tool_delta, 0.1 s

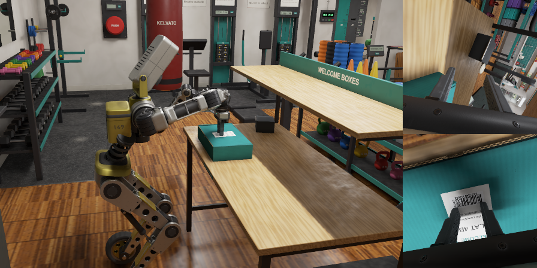R 115 660 1929, 0 100 0, -23 0 97, 35. L 94 594 2192, 82 53 20, 52 -85 13, 50. Base. Camera 750, 1 33 94, 100 -2 0

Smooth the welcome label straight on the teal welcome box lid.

R489500503500500500500 L500500501 B500500500
